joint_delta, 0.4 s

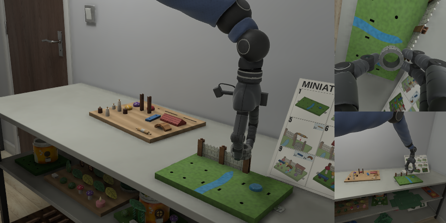R joints -1 114 -56 61 -47 48 62, 264 -1163 112, 1 3 -100, 100 9 1, 44, tips 0 -33 176, 15 34 178, -15 33 178. Torso joints 609. Base. Camera -589 -1388 475, 85 44 -30, 47 -88 2

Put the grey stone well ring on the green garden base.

R415448524382519555461485t500512497i500490498m500491498 B500500500
